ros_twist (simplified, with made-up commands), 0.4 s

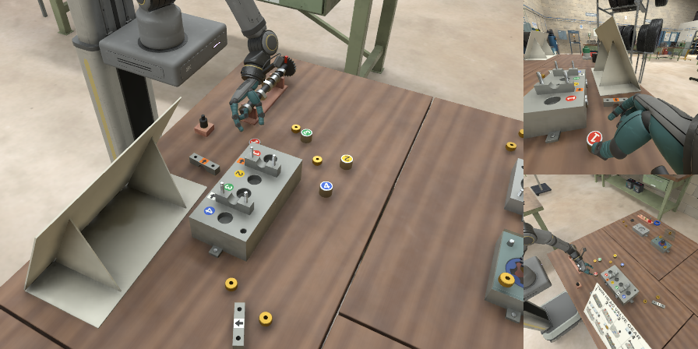R 463 -187 915, 55 -38 -74, -57 -82 1, 29, tips 13 11 104, 13 68 105, 5 37 63. Base. Camera 907 -983 1635, -33 63 -70, 89 46 0

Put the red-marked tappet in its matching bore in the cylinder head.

twist: {linear: {x: -0.003, y: 0.001, z: -0.015}, angular: {x: 0.00, y: -0.01, z: -0.11}}
gripper: {position: 0.029}
thumb: {thumb_x: 0.000, thumb_y: 0.000, thumb_z: 0.000}
index: {index_x: 0.000, index_y: 0.000, index_z: 0.000}
middle: {middle_x: 0.000, middle_y: 0.000, middle_z: 0.000}
cmd_vel: {linear: {x: 0.000, y: 0.000}, angular: {z: 0.000}}
